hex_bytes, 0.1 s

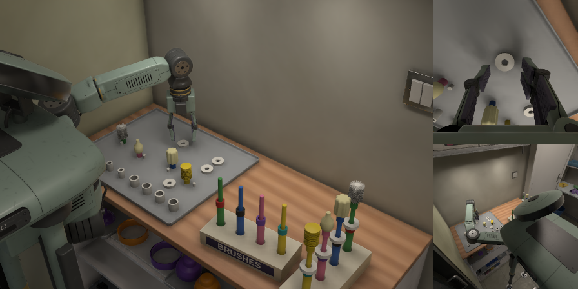R -123 943 1427, 0 100 -1, 100 0 6, 52. Base. Camera 993, -1 57 82, 100 2 0

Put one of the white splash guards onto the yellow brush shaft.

80F7FA80880080080090A800800800
